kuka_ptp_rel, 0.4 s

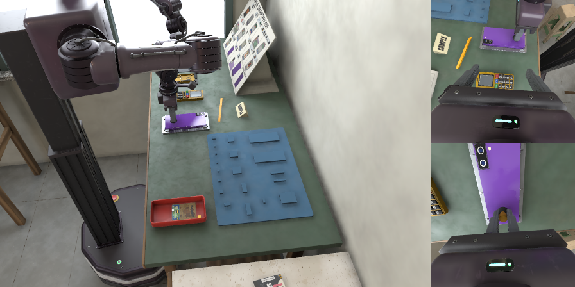R joints 86 3 -117 109 -67 -12 23, 288 18 43, 0 -3 -100, -15 -99 3, 16. L joints 95 72 -126 117 -38 24 -145, 357 169 113, -10 -66 -74, -99 16 0, 105. Torso joints 836. Base. Camera 209 -1009 947, 16 67 -72, 97 -26 -2

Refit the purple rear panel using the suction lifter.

R: PTP_REL {A1 -1.26, A2 -7.29, A3 -0.31, A4 -7.92, A5 -5.88, A6 5.25, A7 1.40}
R: GRIP(0.0)
L: PTP_REL {A1 -0.02, A2 -0.10, A3 0.00, A4 -0.39, A5 -0.02, A6 0.36, A7 -0.12}
